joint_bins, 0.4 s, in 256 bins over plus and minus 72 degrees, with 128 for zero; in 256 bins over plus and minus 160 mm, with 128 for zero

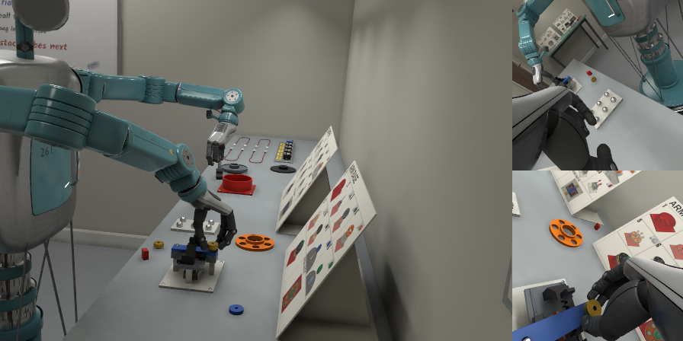R joints 104 30 -116 98 61 -38 52, 554 -82 83, -1 -1 -100, 83 55 -1, 22, tips 15 27 124, 24 64 125, 6 65 126. L joints 89 65 -84 72 124 -90 -94, 469 397 146, 0 0 -100, 18 98 0, 20, tips 17 -22 106, 17 -72 107, 6 -43 74. Torso joints 281. Base. Camera 733 -1152 533, -8 97 -24, 99 10 7

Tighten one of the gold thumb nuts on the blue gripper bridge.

120 113 139 128 111 70 203 1 131 153 116 126 115 123 127 115 122 128 128 128 128 128 128 128 53 128 128 128 128 128 128 128 128 128 128 128 128 128
